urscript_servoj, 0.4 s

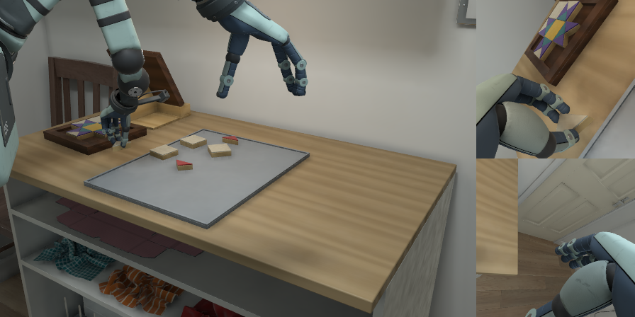R joints 157 46 55 109 72 -16 -31, 480 -252 337, 0 0 -100, 100 0 0, 81, tips 13 -10 103, 18 89 104, 3 90 105, -11 90 102. L joints 139 -4 4 131 36 -26 113, 321 326 73, -1 3 -100, 48 -88 -3, 18, tips 13 -24 104, 20 -54 106, 5 -54 105, -8 -35 51. Torso joints 686. Base. Camera 267 -853 499, 27 88 -38, 96 -29 0
servoj([2.7469, 0.8049, 0.9602, 1.8950, 1.2557, -0.2728, -0.5477]) # right
rq_move(0) # right
set_thumb([0.013, -0.010, 0.103]) # right
set_index([0.018, 0.089, 0.104]) # right
set_middle([0.003, 0.090, 0.105]) # right
set_ring([-0.011, 0.090, 0.102]) # right
servoj([2.4221, -0.0633, 0.0627, 2.2871, 0.6206, -0.4585, 1.9690]) # left
rq_move(199) # left
set_thumb([0.013, -0.024, 0.104]) # left
set_index([0.020, -0.054, 0.106]) # left
set_middle([0.005, -0.054, 0.105]) # left
set_ring([-0.008, -0.035, 0.051]) # left
set_torso([0.686])
set_base([0.000, 0.000, 0.0000])

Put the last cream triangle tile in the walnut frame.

servoj([2.3514, 0.0559, -0.2116, 2.1782, 0.6498, -0.3808, 1.7302]) # left
rq_move(247) # left
set_thumb([0.013, -0.029, 0.103]) # left
set_index([0.019, -0.052, 0.105]) # left
set_middle([0.005, -0.052, 0.105]) # left
set_ring([-0.008, -0.035, 0.050]) # left
set_base([0.000, 0.000, -0.0003])
